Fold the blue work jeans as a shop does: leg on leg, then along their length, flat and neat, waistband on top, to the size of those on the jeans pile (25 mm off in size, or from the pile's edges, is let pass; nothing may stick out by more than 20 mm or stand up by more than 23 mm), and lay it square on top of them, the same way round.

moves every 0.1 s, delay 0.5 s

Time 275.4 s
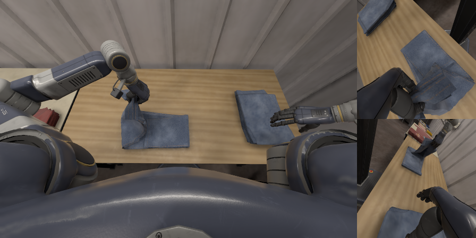C566 R620624292500600500404500527096t515488623i521606624m504607626r488607622l472605602e624549221 L451623323443582501418443500007t516475623i520454624m505454625r488453622l472412609e390566292 E500566

L521514498501501510500
L520515499501500509500
L519516499500500509500
L518516499500500508500
L518517498500500508500
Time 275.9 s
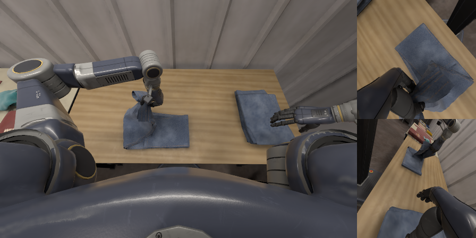C566 R620624292500600500404500527096t515488623i521606624m504607626r488607622l472605602e623549220 L463629323426567501433426501006t516475623i520454624m505454625r488453622l472412609e409565309 E500566

L518517498501500508500
L518518498501500508500
L517518499501500507500
L516518499500501507500e535507501
L514516499500501506500
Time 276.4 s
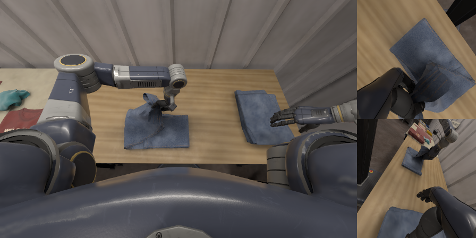C566 R620624292500600500404500527096t515488623i521606624m504607626r488607622l472605602e623549220 L474638323415553500447415501006t516475623i520454624m505454625r488453622l472412609e429570316 E500566

L513515499500500505500
L509512499501500504500
L505508498501500502500
L502503499
L500500499500500500500
